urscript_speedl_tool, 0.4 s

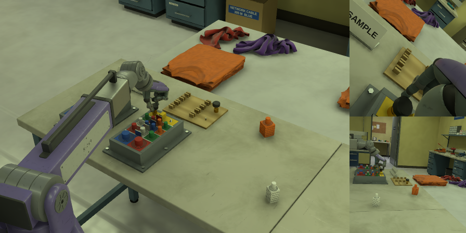R -104 1016 1511, 0 100 0, 62 0 78, 8, tips 10 28 122, 19 67 123, 6 35 80, -8 30 75, -17 31 65. Base. Camera 1115, -2 58 82, 100 3 0

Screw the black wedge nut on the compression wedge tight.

speedl(in_tool([0.000, 0.000, 0.000, 0.00, 0.00, 0.00]), a=5)
rq_move(220)
set_thumb([0.000, -0.037, 0.006])
set_index([-0.007, 0.038, 0.004])
set_middle([0.000, 0.000, 0.000])
set_ring([0.000, 0.000, 0.000])
set_little([0.000, 0.000, 0.000])
set_base([0.000, 0.000, 0.000])
